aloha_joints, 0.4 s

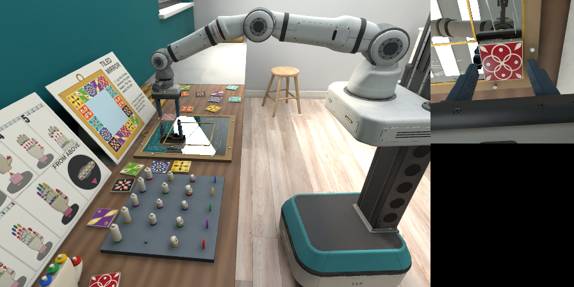R joints 10 76 39 0 66 -93, 797 -134 33, 0 0 -100, 99 -13 0, 66. Torso joints 505. Base. Camera 608 867 502, 0 -85 -53, -100 2 -3
[0.181, 1.325, 0.672, 0.003, 1.147, -1.619, 0.60, 0.505, 0.000, 0.000, 0.000]

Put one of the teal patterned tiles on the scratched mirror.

[0.262, 1.163, 0.939, 0.001, 1.042, -1.646, 0.60, 0.505, 0.000, 0.000, 0.000]
